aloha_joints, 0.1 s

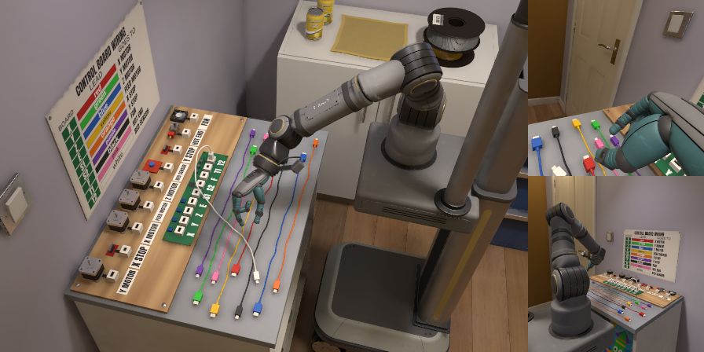R joints -83 32 -53 114 -68 -44 106, 398 390 999, -19 52 -83, 80 57 17, 12, tips 13 22 105, 13 57 105, 6 36 62. Torso joints 572. Base. Camera 173 1101 1960, 17 -65 -74, -97 -26 0
[-1.445, 0.560, -0.929, 1.982, -1.185, -0.764, 1.855, 0.15, 0.013, 0.022, 0.105, 0.013, 0.057, 0.105, 0.006, 0.036, 0.062, 0.572, 0.000, 0.000, 0.000]

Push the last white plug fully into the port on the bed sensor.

[-1.406, 0.691, -0.820, 1.998, -0.925, -0.812, 1.883, 0.15, 0.013, 0.022, 0.105, 0.013, 0.057, 0.105, 0.006, 0.036, 0.062, 0.571, 0.000, 0.000, 0.000]
